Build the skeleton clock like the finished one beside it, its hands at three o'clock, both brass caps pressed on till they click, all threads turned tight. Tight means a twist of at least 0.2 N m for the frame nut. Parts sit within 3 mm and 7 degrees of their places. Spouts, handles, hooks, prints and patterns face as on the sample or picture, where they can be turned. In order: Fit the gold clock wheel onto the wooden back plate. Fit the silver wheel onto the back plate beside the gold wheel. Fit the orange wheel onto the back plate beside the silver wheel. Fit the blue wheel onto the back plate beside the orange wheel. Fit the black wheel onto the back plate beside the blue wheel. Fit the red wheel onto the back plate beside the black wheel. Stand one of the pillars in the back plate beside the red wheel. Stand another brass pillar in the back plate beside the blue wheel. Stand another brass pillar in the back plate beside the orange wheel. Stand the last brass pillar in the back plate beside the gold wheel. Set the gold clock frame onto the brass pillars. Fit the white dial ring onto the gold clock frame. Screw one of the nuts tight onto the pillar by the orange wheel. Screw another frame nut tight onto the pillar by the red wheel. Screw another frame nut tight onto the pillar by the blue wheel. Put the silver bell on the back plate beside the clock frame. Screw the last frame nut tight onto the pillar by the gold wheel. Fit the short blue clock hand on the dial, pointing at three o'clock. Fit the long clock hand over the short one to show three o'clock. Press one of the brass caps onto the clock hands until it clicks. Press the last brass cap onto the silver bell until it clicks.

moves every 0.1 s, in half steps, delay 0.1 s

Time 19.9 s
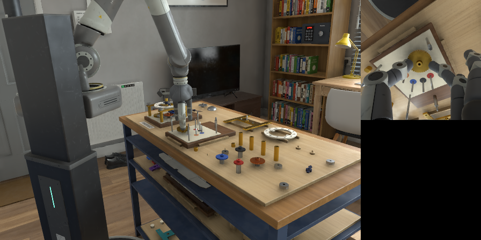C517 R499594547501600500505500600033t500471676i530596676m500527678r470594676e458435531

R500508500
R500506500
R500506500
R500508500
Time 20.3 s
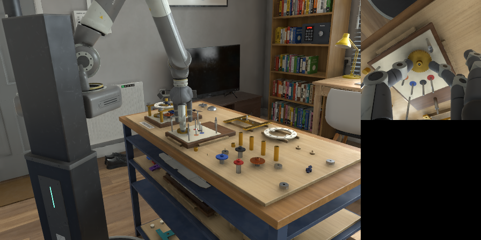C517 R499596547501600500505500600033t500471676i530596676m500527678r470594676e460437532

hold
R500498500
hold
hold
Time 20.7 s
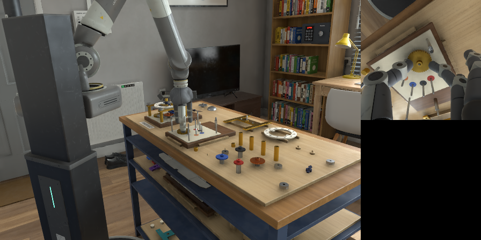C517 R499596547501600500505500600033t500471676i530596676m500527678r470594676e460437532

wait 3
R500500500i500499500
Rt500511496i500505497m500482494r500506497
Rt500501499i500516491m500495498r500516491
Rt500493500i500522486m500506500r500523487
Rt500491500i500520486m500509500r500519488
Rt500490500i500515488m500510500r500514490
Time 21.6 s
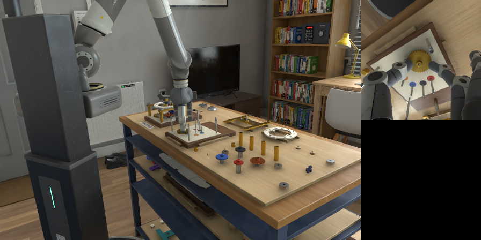C517 R499596547501600500505500600033t500470676i530609669m500527678r470608669e461437532

Rt500494500i500509493m500506500r500510492
Rt500498500m500502500
R498498501
R498486501i500501499
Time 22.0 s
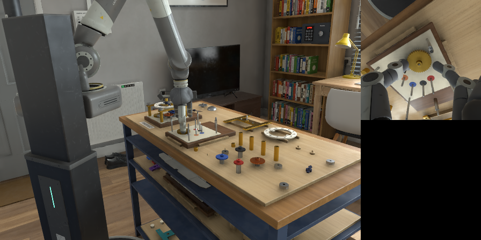C517 R499596547501600500505500600051t500462676i530624657m500536678r470625657e460437532

R500470500
R500444504
R503420512500498500500
R509410541500490500500
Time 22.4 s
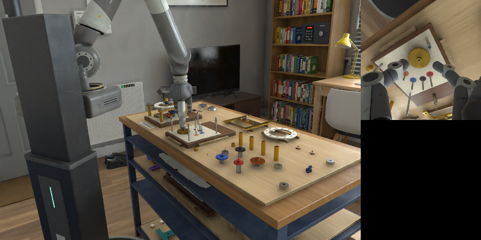C517 R499590548501600500505500600051t500462676i530624657m500536678r470625657e455433530

R516416572499484498500
R526446599499478498500
R530478618499474498500
R531504627501474497500
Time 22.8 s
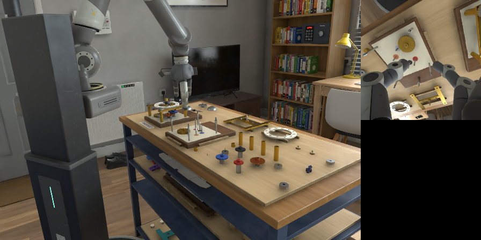C517 R502573562503600500493500600051t500462676i530624657m500536678r470625657e445429530

R531516627501474497500
R529520623502472496500
R529522623502472496500
R530522625502472496500
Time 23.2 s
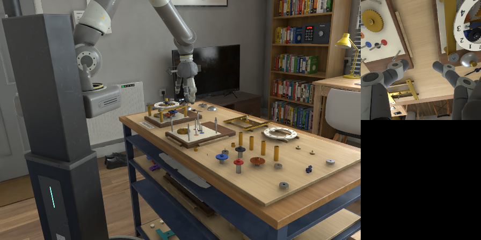C517 R509575589504600500473501596051t500462676i530624657m500536678r470625657e454436542

R530520625504472495500
R529520623504474495500
R531520622504474495500
R532520624504472495500
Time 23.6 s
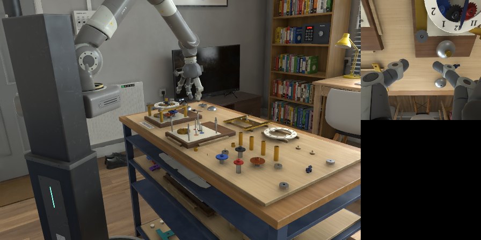C517 R516579616506600502454501589051t500462676i530624657m500536678r470625657e462448556

R532522624503472498500
R529522623503474498500
R531522622504474495500
R529520611504474495500
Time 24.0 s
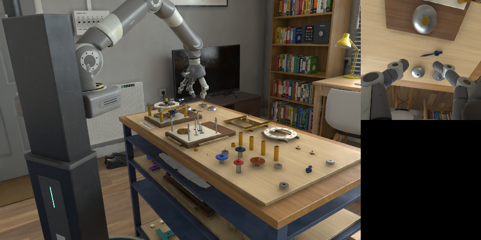C517 R522584644506600505437500577051t500462676i530624657m500536678r470625657e469466570

R525522597505478497500
R522522581505482497500
R518522564505486497500
R511522545503490498500
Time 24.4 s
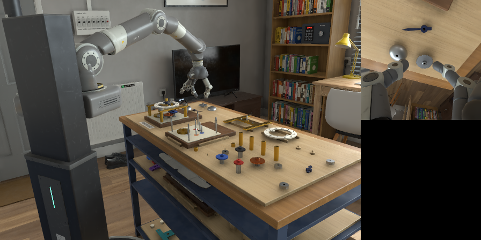C517 R528589667507599508424500565051t500462676i530624657m500536678r470625657e471492584

R506522522
R504514507502498499500
R503504501
hold
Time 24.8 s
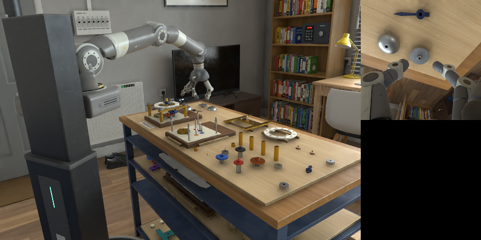C517 R529593672507599509421500562051t500462676i530624657m500536678r470625657e471499586

hold
R501512502502500499500t500502500m500499500
R501524502t500505500m500495500
R501532502502500499500
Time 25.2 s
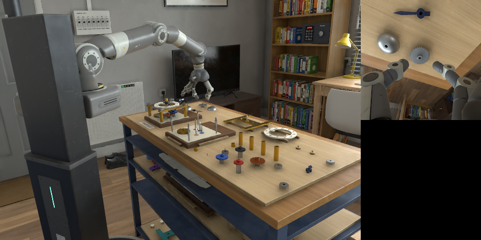C517 R530594672508599510421500562050t500462676i530624657m500536678r470625657e471499586

R501532502t500505500m500495500
R500524500501500497500t500505500m500495500
R500514500t500505500m500495500
Rt500505500m500495500
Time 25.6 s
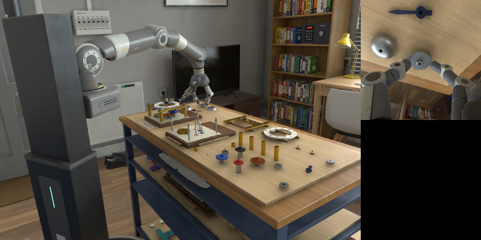C517 R530601672509599511422500562039t500468676i530624657m500530678r470625657e471502587

R500502500t500505500m500496500
Rt500505500m500495500
Rt500505500m500495500
Rt500499500
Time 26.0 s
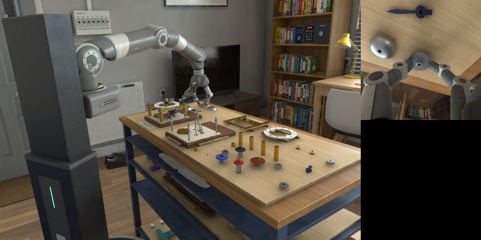C517 R530601672509599511421501562029t500473676i530624657m500525678r470625657e471502587

Rt500503499i500500501m500496499
Rt500508497i500497503m500488496r500497503
Rt500514495i500493506m500480492r500493506
R499500498t500516494i500493506m500478491r500492507
R499486498t500516495i500492506r500492506
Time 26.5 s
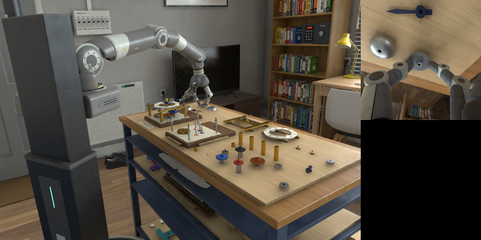C517 R530601672509599511421500562029t500473676i530622659m500525678r470623659e471502587

R500470496500502500500i500492506r500492506
R496458474500512500500i500492506r500492506
R492454449500522500500i500492505r500492505
R485458427500532500500i500492505r500492505
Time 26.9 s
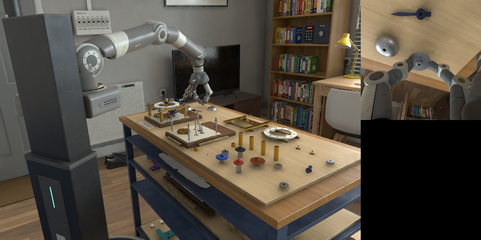C517 R529595668510599510426501567029t500473676i530612667m500525678r470612667e471489583

R483466414501538502500i500492505
R481472404501542502500i500492505r500493504
R481476392498548501500i500492505r500493504
R477476383498552501500
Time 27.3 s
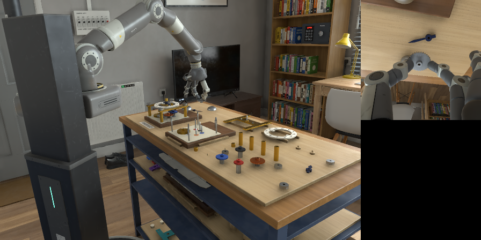C517 R526588652512599509445499583029t500473676i530604672m500525678r470605672e468471575

R476476381498552501500
R478476380498554501500
R478476380497554502500
R477476383497552502500
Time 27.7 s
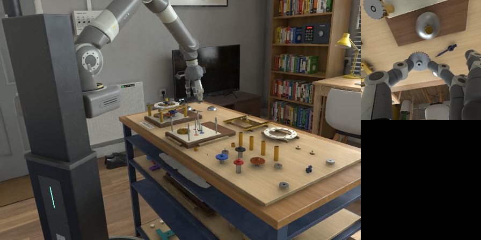C517 R521583626515599504482499598029t500473676i530598675m500525678r470599675e460453565

R477476383498552501500
R479478382498554501500
R479476382497554502500
R479476382497552502500
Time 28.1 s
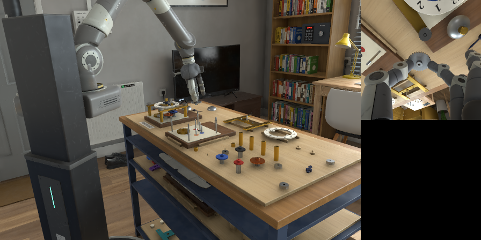C517 R516578599515599498523499597029t500473676i530598676m500525678r470599675e451441555

R479476382498552501500
R477476383498552501500
R479478382497552502500
R480484383497552502500
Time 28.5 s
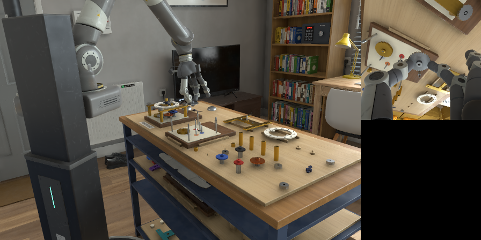C517 R511572573512599493559499581029t500473676i530598676m500525678r470599675e443432545

R481498385498552501500
R482518394498548501500
R485544415498538501500
R490562442498526501500
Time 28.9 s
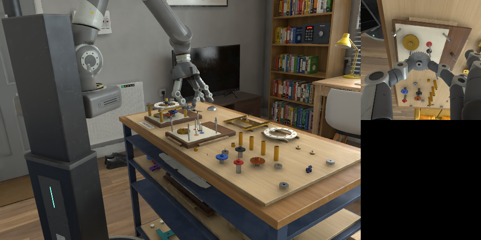C517 R506572548508599489586499552029t500473676i530598676m500525678r470599675e440428537

R496564470498514501500
R499552487
R498536497
R500520500
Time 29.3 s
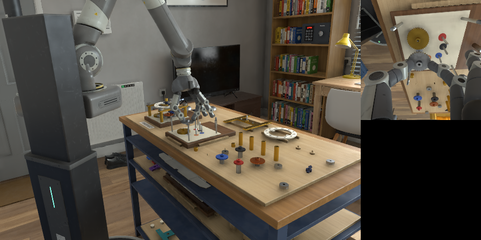C517 R505585540505599487592500540029t500473676i530598676m500525678r470599675e449433541

R500508500
hold
hold
R500500500
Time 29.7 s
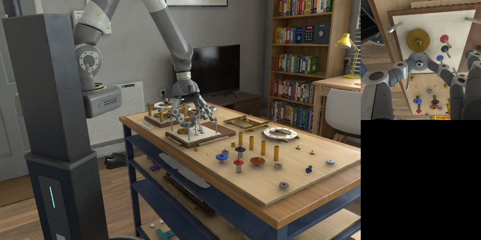C517 R504588539505599487592500540029t500473676i530598676m500525678r470599675e451435542

R500506500
R499510498
R497510499
R498510501
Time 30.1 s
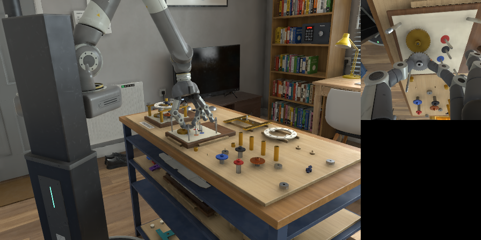C517 R504590539505599487591500540029t500473676i530598676m500525678r470599675e452435543

R500510500
R500510500
R500510500
R500510500
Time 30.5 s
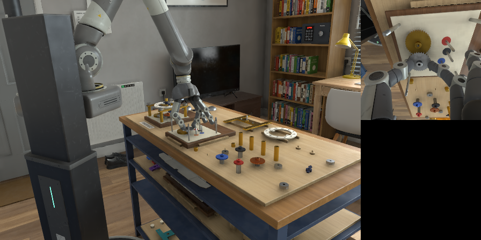C517 R504592539506599487591500540029t500473676i530598676m500525678r470599675e453436544

R500510500
R500510500
R500510500
R500510500
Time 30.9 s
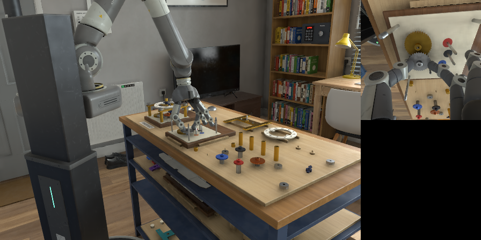C517 R504595539505599487591500540029t500473676i530598676m500525678r470599675e455438545

hold
R500500500
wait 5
Rt500515495i500501499r500499500
Rt500510496i500506496m500484494r500505497
Rt500500499i500518489m500498498r500515491
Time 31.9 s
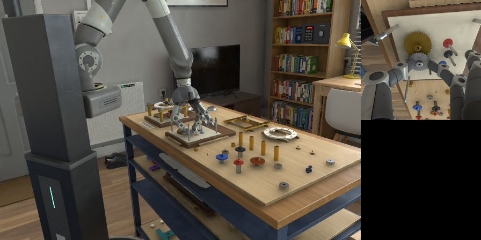C517 R504595539506599487591500540029t500473676i530598675m500525678r470599675e456438545

R500498500t500492500i500521486m500508500r500522485
Rt500490500i500521485m500511500r500520486
Ri500512491m500511501r500513490
Rt500495500i500507494m500506500r500507494
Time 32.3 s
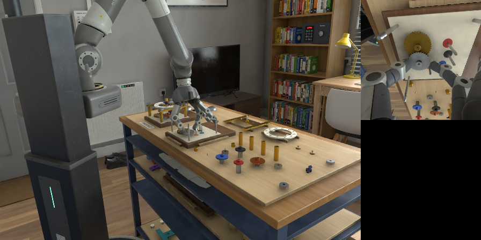C517 R504595539506599487591500540042t500466676i530621660m500532678r470620661e456438545

Rm500502500
hold
R499484498r500503497
R499464498
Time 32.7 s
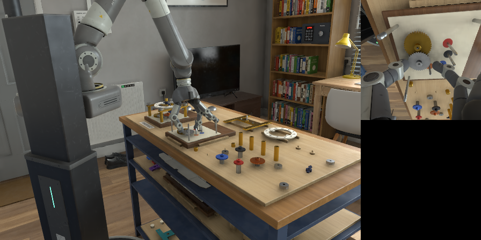C517 R504595539505599487591500540049t500463676i530625657m500535678r470622660e456438545

R500436500
R502410499500502500500
R508388490500504500500
R517382478501508502500
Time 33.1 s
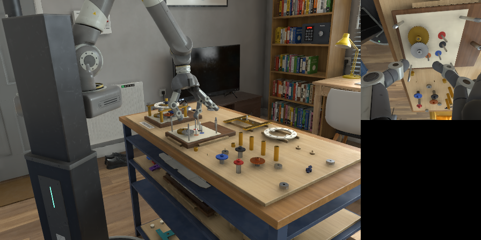C517 R505578539506599487592500540049t500463676i530625657m500535678r470623659e446431539

R541416452502518503500
R565462422502528503500
R580506409504534502500r500503497
R581530403506536501500
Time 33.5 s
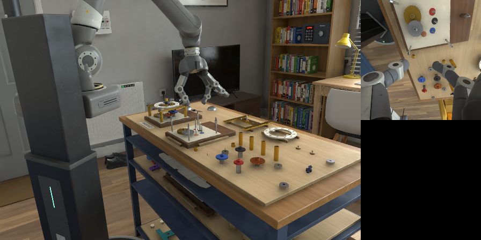C517 R515564526503599489597500525049t500463676i530625657m500535678r470623659e439427530

R581540399504536500500
R583540398504536500500
R581540399506534499500
R579542400505534497500
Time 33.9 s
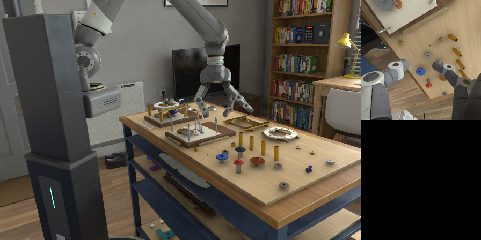C517 R535573502498600494600501494049t500463676i530625657m500535678r470622659e465439527

R579542400505536497500
R580540401505536497500
R574538407504532495500
R566536417504530495500
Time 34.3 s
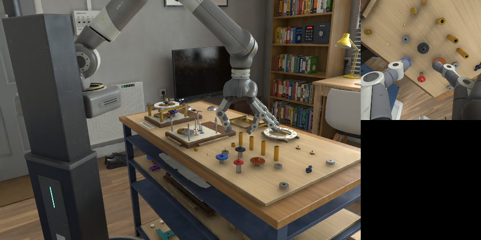C517 R550581483498600497596501471049t500463676i530625657m500535678r470622659e479450520

R553534434504524495500
R541534452502518496500
R525532473501510497500
R510526489
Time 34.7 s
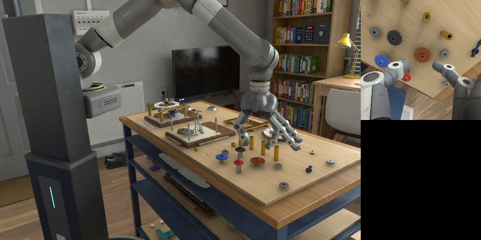C517 R561590469499600500589501455049t500463676i530625657m500535678r470622659e491464510

R502514499
hold
R500498500499502498500
hold
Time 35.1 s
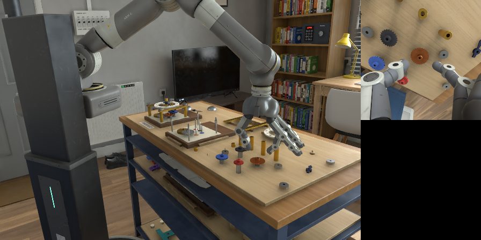C517 R561592469500600500589500455049t500463676i530625657m500535678r470622659e492465510

hold
R501516502t500503500m500497500r500502498
R501530502500498500500t500505500m500495500
R501536502t500505500
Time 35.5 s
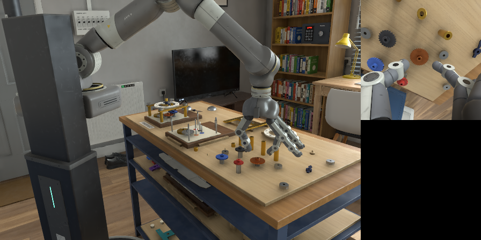C517 R561594469500600500589500455047t500464676i530625657m500534678r470622660e492466510

R500532500t500505500m500495500r500503497
R498520501t500505500m500495500
R498508501t500505500m500495500
Rt500505500m500495500
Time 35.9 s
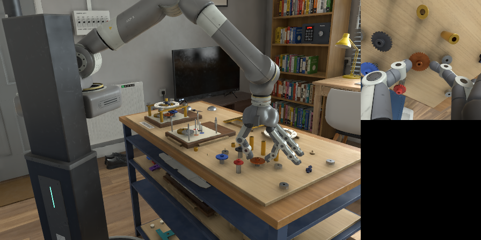C517 R561599469500600500589500455035t500470676i530625657m500528678r470621660e494470509

R500502500t500505500m500495500
Rt500505500m500495500
Rt500505500m500495500
Rt500505500m500495500
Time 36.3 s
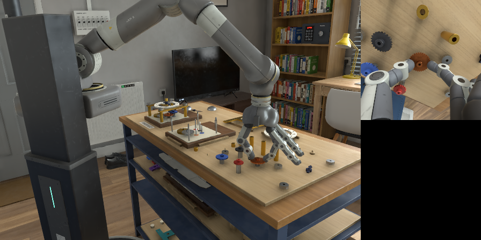C517 R561599469500600500589500455026t500475676i530625657m500524678r470621660e494470509

Rt500502499m500496499
Rt500507497i500496504m500488496r500501499
Rt500513495i500493506m500480492r500497502
R498500501t500515495i500493506m500477491r500493505
R498486501i500492506r500493505
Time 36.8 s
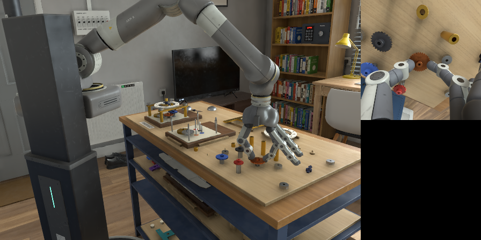C517 R561599469500600500589500455025t500475676i530620661m500523678r470617664e494470509

R498466504i500492506r500496503
R485446521500504500500i500492506r500499501
R468438543500506500500i500492505
R450448571500508500500i500492505r500501499
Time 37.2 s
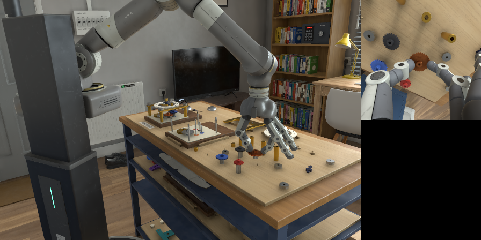C517 R559591472500600500589500453025t500475676i530612667m500523678r470608670e491465511

R435464592500512500500i500492505
R426478602500514500500i500492505
R423486604501514502500i500493504r500497502
R423492604501512502500i500496502r500495503
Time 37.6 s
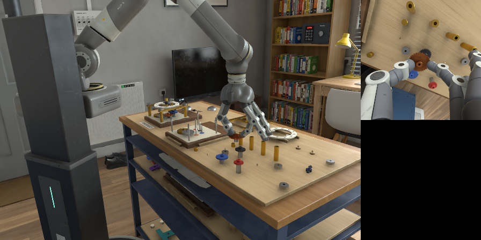C517 R542584495501600500583499445025t500475676i530601674m500523678r470608670e476448526

R425494603499512503500
R423494604499514503500i500498500r500498501
R426494602501514502500r500498501
R433496593501512502500i500497501r500498501
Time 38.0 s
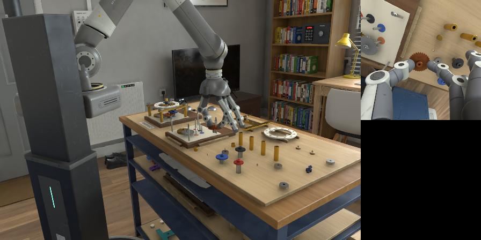C517 R528583515501600500578499437025t500475676i530598675m500523678r470603673e466441535

R440498582501510502500i500497501
R449502566501508502500
R461506552501506502500r500498501
R476510534501504502500
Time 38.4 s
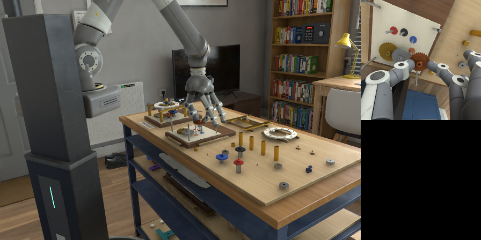C517 R515583532501600500573499432025t500475676i530595676m500523678r470602674e455437542

R489512516
R494508506
R498502501
hold
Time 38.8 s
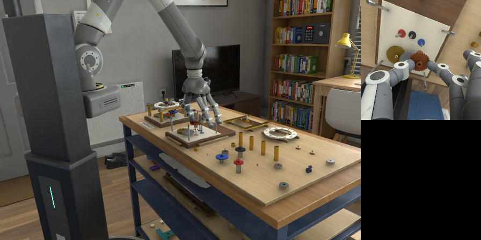C517 R513585535500600500572500431025t500475676i530595676m500523678r470600674e454437545

hold
R500502500
R500506500
R500510500
R500510500
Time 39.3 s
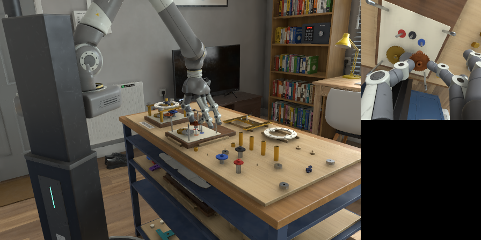C517 R513586535500600500572500431025t500475676i530595676m500523678r470600674e454437545

R500510500
R500510500
R500510500
R500508500
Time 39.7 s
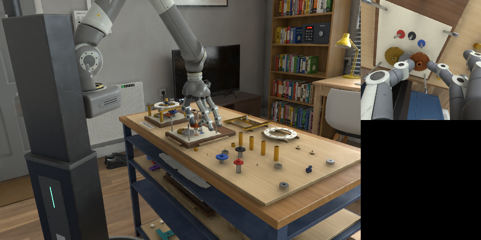C517 R513588535500600500572500431025t500475676i530595676m500523678r470600674e456439545

R500508500
R500510500
R500510500
R500510500
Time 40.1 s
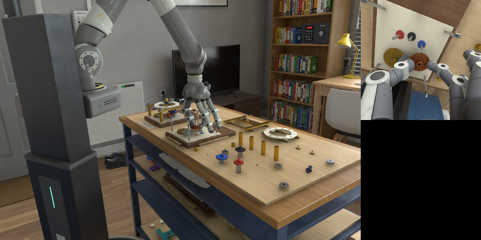C517 R513590535500600500572500431025t500475676i530595676m500523678r470600674e458440546

R500508500
R500508500
R500510500
R500510500
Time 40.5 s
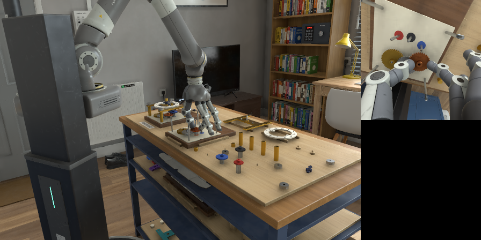C517 R513592535500600500572500431025t500475676i530595676m500523678r470600674e459441546

R500506500
R500500500
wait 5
Rr500498500
Rt500512495i500504499m500481492r500502499
R499498498t500503498i500516492m500493497r500513492
Rt500494499i500518490m500505499r500523485
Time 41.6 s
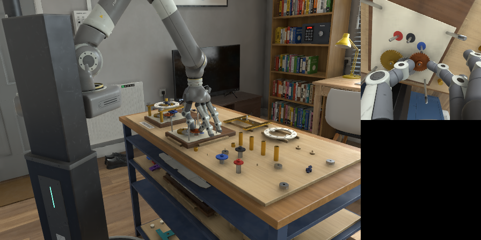C517 R513594535500600500572500431025t500475676i530595676m500523678r470599674e460442546

Rt500492500i500520487m500509500r500520486
Rt500491500i500516489m500511500
Rt500494501i500513490m500507501r500506494
Rt500497500r500503497
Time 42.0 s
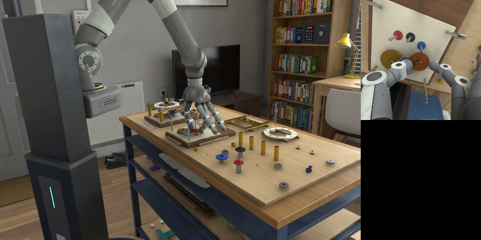C517 R513593535500600500572500431040t500467676i530620661m500531678r470622659e460441546

hold
R500492500m500499500r500505496
R500478500m500499500
R505466485500496500500r500504497
